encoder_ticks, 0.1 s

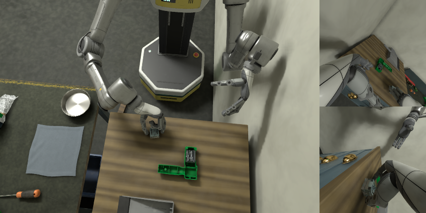R joints 47 32 -27 83 -107 56 97, 734 -49 26, 70 14 -70, -16 99 5, 32, tips 13 17 134, 16 84 136, 7 47 80, -11 43 71. L joints 32 13 9 135 36 -107 97, 611 193 159, 33 -87 -37, -79 -47 39, 104, tips 9 10 133, 25 -112 135, 6 -113 135, -11 -113 131. Torso joints 660. Camera 924 -3 936, -31 -4 -95, -10 100 -1
2588,2416,1738,2989,834,2688,3153,32,13,17,134,16,84,136,7,47,80,-11,43,71,2415,2198,2146,3587,2455,827,3147,104,9,10,133,25,-112,135,6,-113,135,-11,-113,131,660

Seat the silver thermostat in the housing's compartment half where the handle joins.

2588,2416,1739,2988,834,2688,3153,22,14,25,134,16,75,136,7,47,80,-11,43,71,2415,2198,2146,3587,2455,827,3147,104,9,10,133,25,-112,135,6,-113,135,-11,-113,131,660
